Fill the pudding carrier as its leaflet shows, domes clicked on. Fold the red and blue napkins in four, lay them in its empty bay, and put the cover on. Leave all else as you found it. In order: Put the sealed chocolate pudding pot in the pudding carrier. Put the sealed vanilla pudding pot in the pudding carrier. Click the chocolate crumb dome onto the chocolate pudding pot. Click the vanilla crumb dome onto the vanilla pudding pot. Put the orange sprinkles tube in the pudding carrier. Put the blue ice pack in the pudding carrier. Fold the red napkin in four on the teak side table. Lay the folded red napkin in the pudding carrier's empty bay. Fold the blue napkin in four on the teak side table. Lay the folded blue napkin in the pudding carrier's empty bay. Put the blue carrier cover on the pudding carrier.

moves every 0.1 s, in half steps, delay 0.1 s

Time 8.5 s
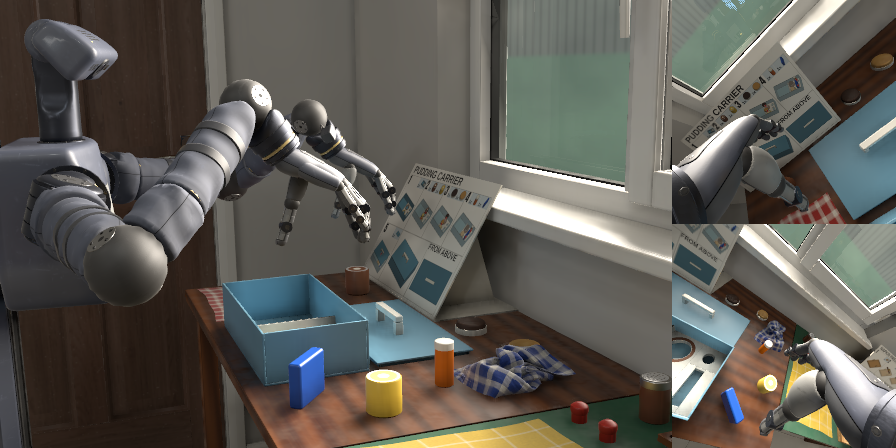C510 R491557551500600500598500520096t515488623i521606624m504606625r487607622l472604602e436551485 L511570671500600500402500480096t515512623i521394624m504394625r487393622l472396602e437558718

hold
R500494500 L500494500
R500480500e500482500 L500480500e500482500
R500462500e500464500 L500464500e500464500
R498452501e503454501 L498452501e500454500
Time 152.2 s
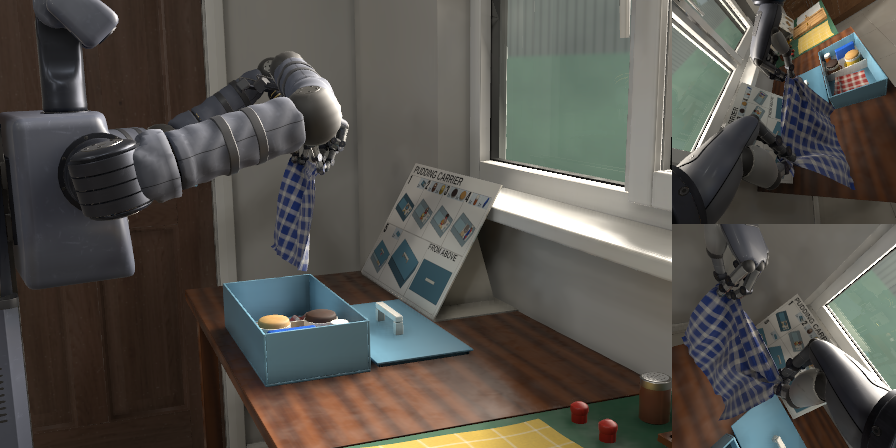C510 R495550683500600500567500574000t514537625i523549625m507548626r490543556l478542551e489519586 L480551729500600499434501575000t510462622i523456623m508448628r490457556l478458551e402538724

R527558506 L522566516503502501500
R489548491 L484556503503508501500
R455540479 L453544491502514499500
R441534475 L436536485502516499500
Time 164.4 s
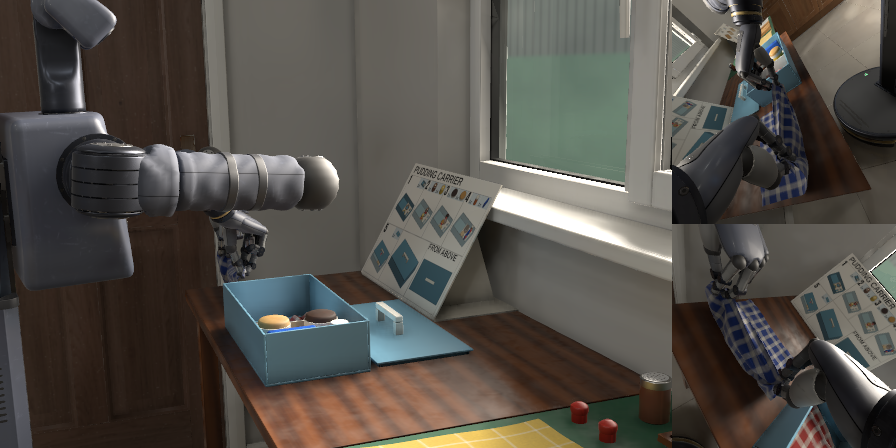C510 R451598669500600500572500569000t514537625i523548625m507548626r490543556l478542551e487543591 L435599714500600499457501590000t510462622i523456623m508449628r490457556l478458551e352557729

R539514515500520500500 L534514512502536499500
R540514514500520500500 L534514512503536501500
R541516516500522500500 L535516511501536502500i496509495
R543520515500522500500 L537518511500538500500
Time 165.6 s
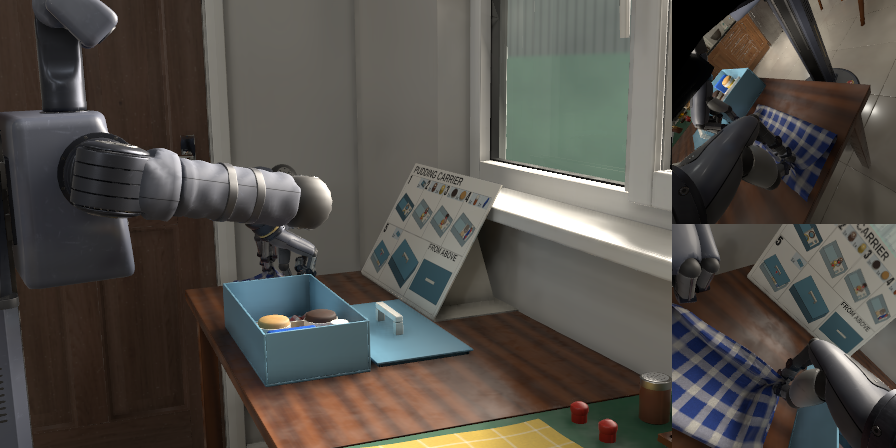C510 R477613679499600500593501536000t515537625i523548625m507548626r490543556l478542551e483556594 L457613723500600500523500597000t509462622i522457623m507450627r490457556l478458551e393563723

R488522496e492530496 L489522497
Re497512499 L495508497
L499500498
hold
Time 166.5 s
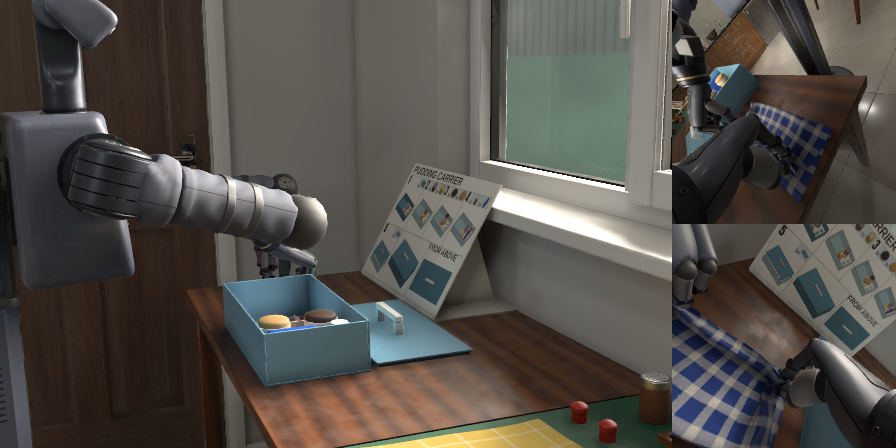C510 R476618678500600500593500536000t514537625i523548625m505548626r490543556l478542551e481562593 L456618722500600500524500597000t510462621i523457623m508449627r490457556l478458551e392565722

R504504501t501479500i501525501m501524500r500498509l500498504e493518498 L501504502t505522503i501470502m500479499r500502505l501503507
R504500501t500476502i500521500m501523501r500499506 L501500504t502521503i501477500m499477500
R504500501t499487501i499516499r500500504l500500502 L501500504t500510501i498483499m498487500r500500502l500500504
Rt500496500i499506499 L501500504i498489499m498494500l500500502
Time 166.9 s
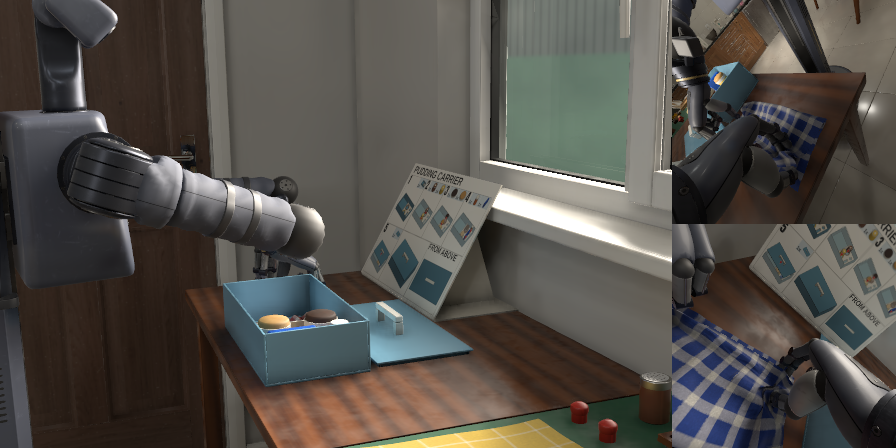C510 R477618678500600500593500536041t515518624i524574626m506575626r490540565l478539556e480564593 L456619723500600500524500597042t515482624i525426625m507425625r490459562l479461558e393565722

R503500501m500501500 L501500504i499497500r500500502
R503500501i500499500l500500502 Li500502500r500500502
R505500503 L501500504m500501500
L501500504
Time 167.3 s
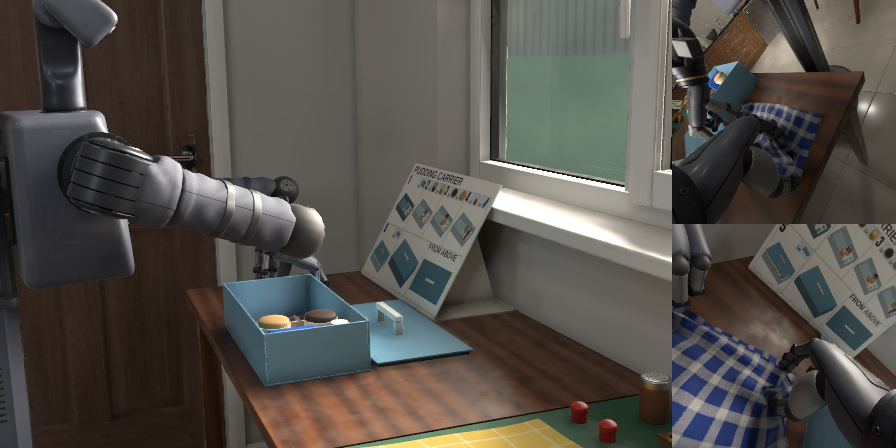C510 R477619679500600500593500536046t515516624i523578625m507577625r490540566l478539558e480564593 L456619724500600500524500597047t515484624i523421625m506422625r490459565l479461560e393565722

R504500501 L501500504m501501500
R504500501l501500501 L501500504
R504500501 L501500504
R503498501 L501500504
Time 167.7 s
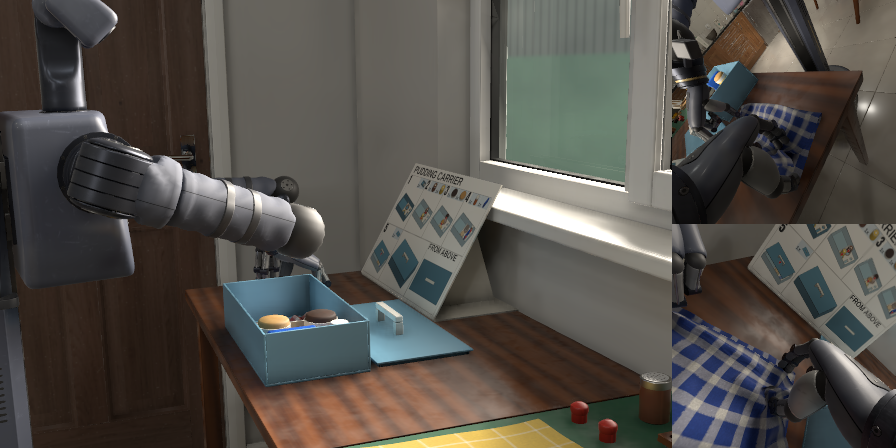C510 R478619679500600500593500536046t515516624i523577625m507577625r490540566l479539560e480564593 L456619725500600500524500597046t515484624i523422625m507423625r490459566l479461560e394564722

R503492501 L501498504
R503470501 L501486502
R501448502t500496500i500504500m500505500 L500468500t500505500i501496500m500495500
R496444508500492500500t500493500i500507500m500507500 L498446494500498500500t500507500i501494500m499493500
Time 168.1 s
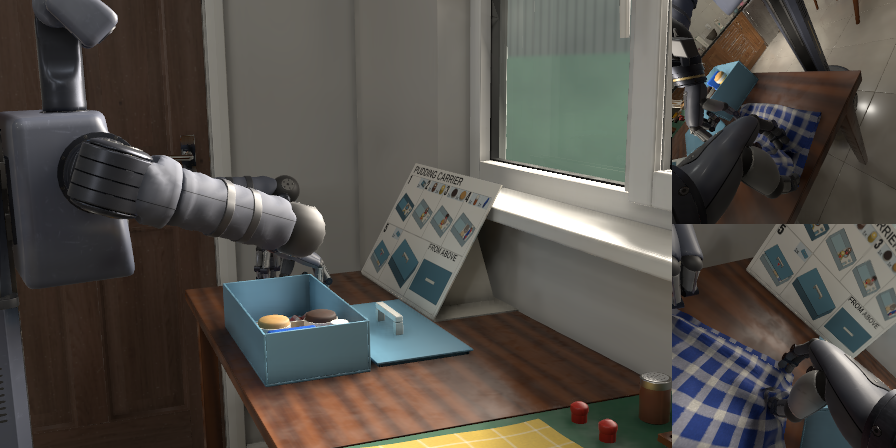C510 R479614679500600500593500536047t515516624i523577625m507577626r490540566l479539560e481561593 L457617725500600500524500597047t515484624i523422625m507423625r490459566l479461560e394563722

R494454513500482500500 L496436487500494500500e480476517
R492474515500472500500 L491456473500482500500e461480521
R492490515500466500500 L488484458499472498500e443496519
R492498515502464499500 L485502448497466499500
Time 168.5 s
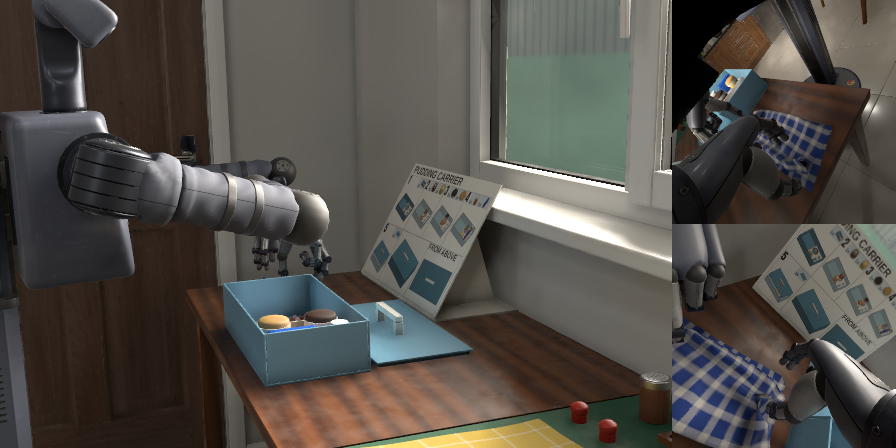C510 R477606682500600500586500550060t515510624i523584625m507584625r490540566l479539560e483558592 L455607721500600501515499599059t515491624i524416625m506416625r490459566l479461560e386560726

R493500517502464499500 L484504444497464499500
R492502520500462500500e506492494 L483506442497464499500
R492502520500462500500e506492494 L484506444499464496500
R492504520502462499500e504494494 L484508444499464496500e440512503
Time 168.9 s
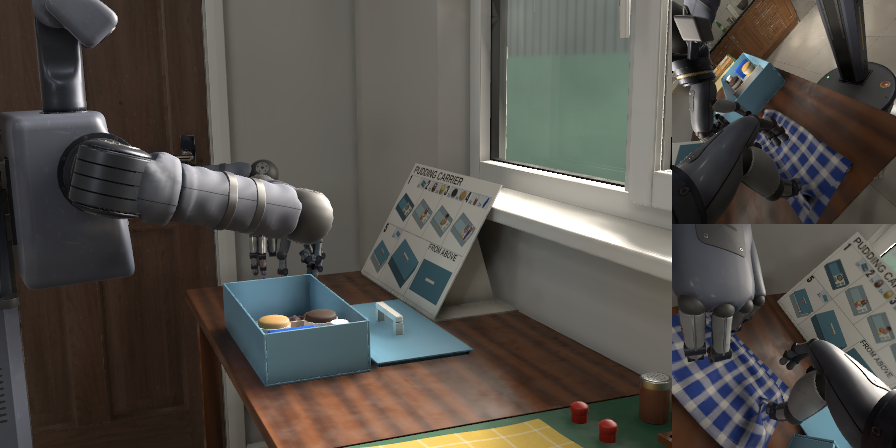C510 R476606686500600500569500572060t515509624i523584625m507584625r490540566l479539560e485556591 L452608709502600500489500599059t515491624i524416625m506416625r490459566l479461560e373562728

R489504518502462499500e504496494 L484508444497464497500
R491502518500464500500e502496499 L485508448497466499500
R492502520500464500500e501494502 L487504456499472498500
R490502520503462501500 L491502473499484498500
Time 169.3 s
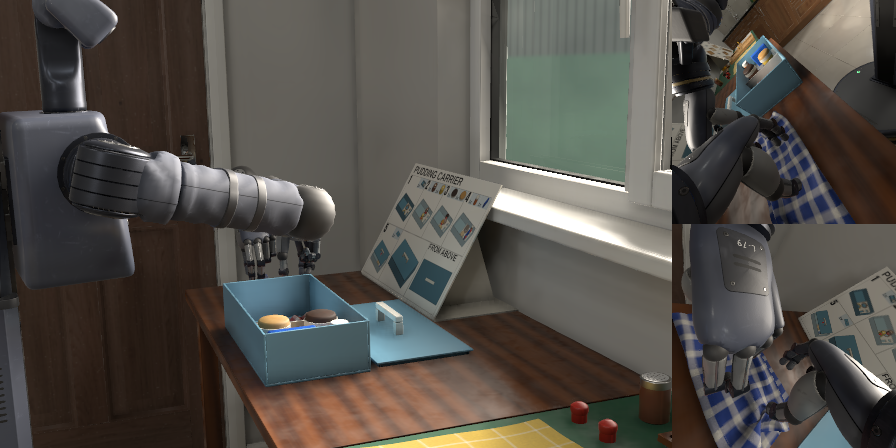C510 R474607690500600500547500589060t515509624i523584625m507584625r490540566l479539560e485555591 L449609698503600500463501593059t515491624i524416625m506416625r490459566l479461560e363563728

R492502520503462501500
R492504520500464500500
R492504520500464500500
R490502520500462500500
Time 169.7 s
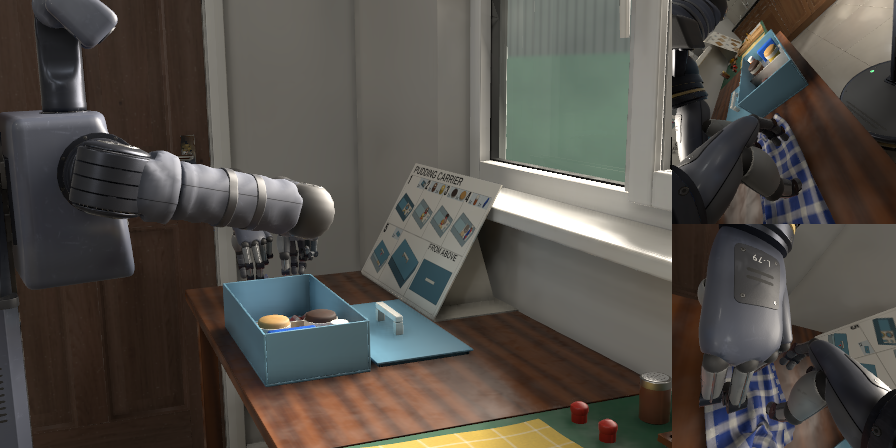C510 R472608695500600501520499598060t515509624i523584625m507584625r490540566l479539560e484555592 L448609696504600500459502591059t515491624i524416625m506416625r490459566l479461560e361563728

R490502520500462500500
R492502520502462499500
R492504520502462499500
R492502520500462500500
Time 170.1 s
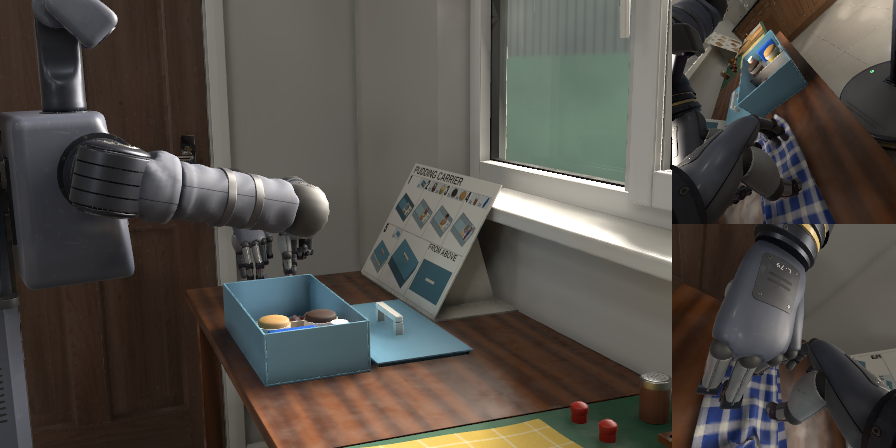C510 R470608699500600501492499600060t515509624i523584625m507584625r490540566l479539560e481556596 L448609696504600500459502591059t515491624i524416625m506416625r490459566l479461560e361563728

R489502518500462500500
R491504518502464499500 L500500500
R493504517500466500500e473492534
R496502512500478500500
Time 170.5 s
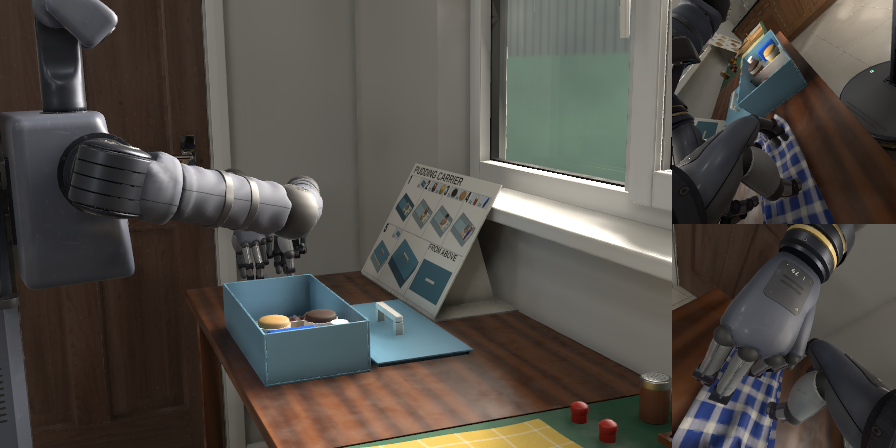C510 R468609703499600501465498594060t515509624i523584625m507584625r490540566l479539560e476556603 L448609696504600500459502591059t515491624i524416625m506416625r490459566l479461560e361563728

hold
R499500498
hold
R502502499 L501502497500498500500
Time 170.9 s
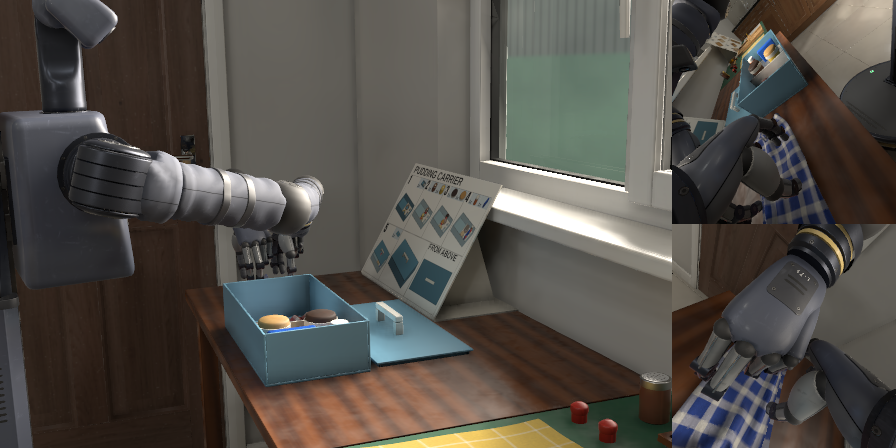C510 R467609704499600501459498591060t515509624i523584625m507584625r490540566l479539560e475556604 L448609696504600500459502591059t515491624i524416625m506416625r490459566l479461560e361563728

R503518497500496500500 L506518494500494500500
R506534494500492500500 L511534488500492500500
R508536493500492500500 L511538488500492500500
R507532496 L508532491
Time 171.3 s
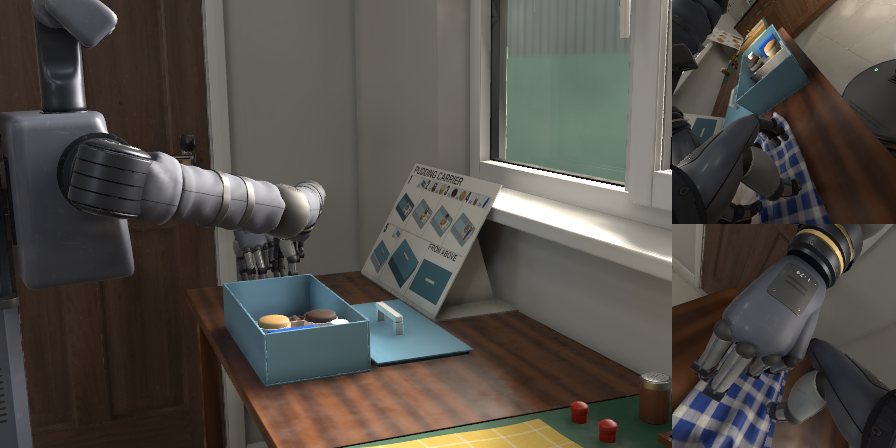C510 R469614704499600501456499590060t515509624i523584625m507584625r490540566l479539560e473559605 L449614694504600500456502590059t515491624i524416625m506416625r490459566l479461560e362565727

R503528497 L503528495500498500500
R499524498 L500524500
R500516500500498500500 L500516500
L498512501
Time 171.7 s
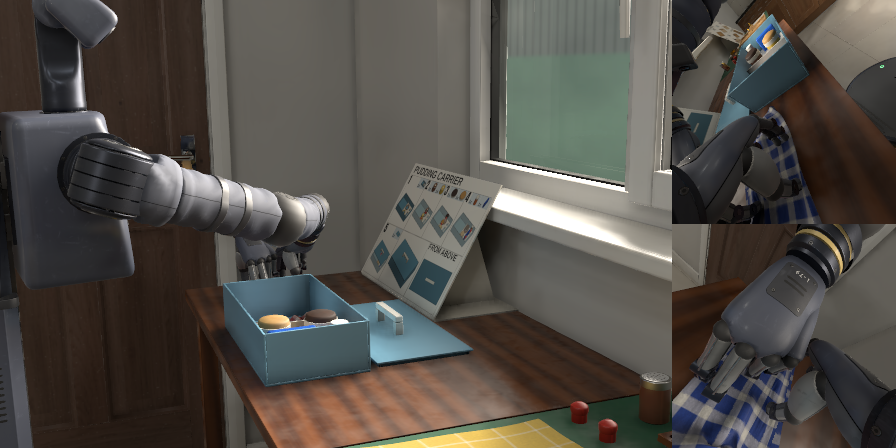C510 R469619703499600502455498589060t514509624i523584625m507584625r490540566l479539560e472561605 L450619693504600500454502589060t515491624i524416625m506416625r490459566l479461560e363567727

R502512499500500500500m500501500
Lt501499501i500499501
hold
Rt501506500i500496500m500496500 Lt501494500i500505500m501504500
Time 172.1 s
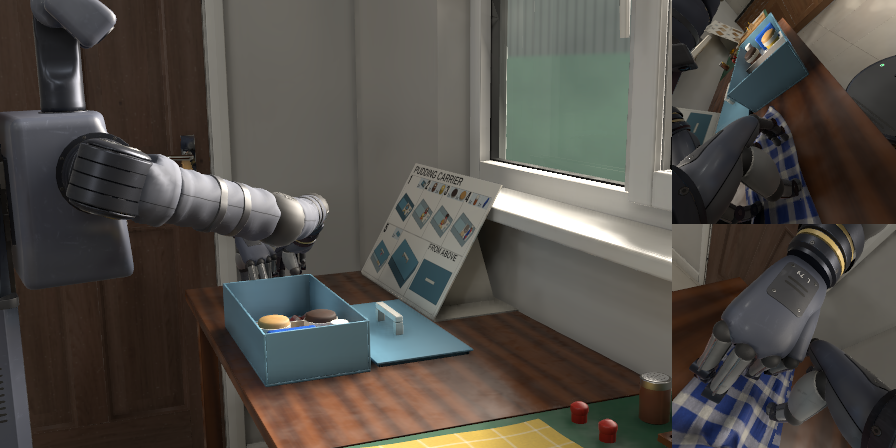C510 R469619703500600502454498589060t514509624i523584625m506584625r490540566l479539560e472561605 L450619693504600501454501589060t514491624i524416625m506416625r490459566l479461560e363567727

Ri500495500m500495500 Lt501495500
Ri500495500 Lm500505500
Ri500495500m500495500 Lt501495500i500505500m500505500
Rt500506500i500495500m500495500 Li500505500m500505500
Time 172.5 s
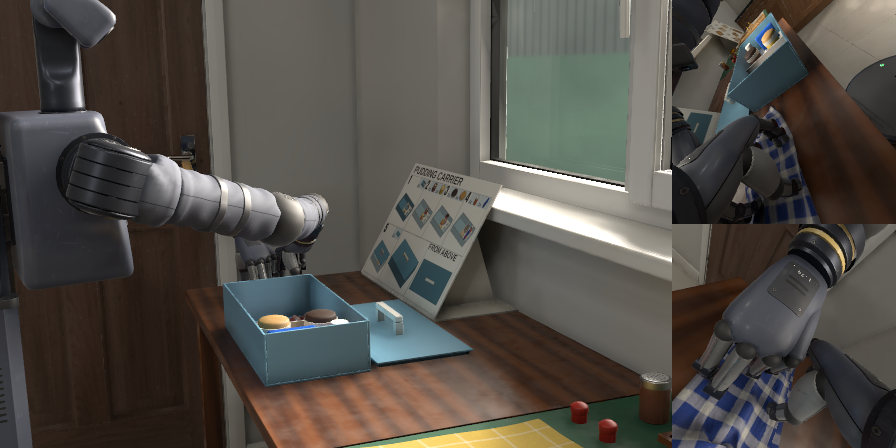C510 R469619703500600502454499589055t515510624i523580625m506580625r490540566l479539560e472561605 L450619693504600501454501589055t514490624i524420625m506421625r490459566l479461560e363567727

Ri500495500 Lm500505500
Rt500501500i500495500m500496500 Lt501494500i500505500m500505500
Ri500495500m500496501 Lm500505500
Ri500495500m500496501 Li500505500m500505500
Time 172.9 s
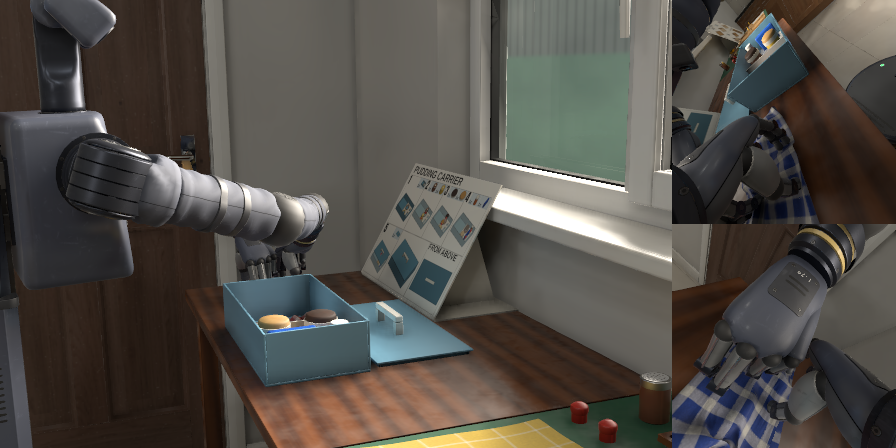C510 R469619703500600502454498589049t514511624i524575625m506574625r490540566l479539560e472561605 L450619693504600501454501589048t514489624i524424625m506427625r490459566l479461560e363567727

Ri500495500m500495500 Lt501494500m500505500
Ri500495500m500495500 Li499504500m500505500
Ri500494500m500495500 Lt501494500i499504500m500505500
Ri500494500m500495500 Lt501494500i500504500m500505500
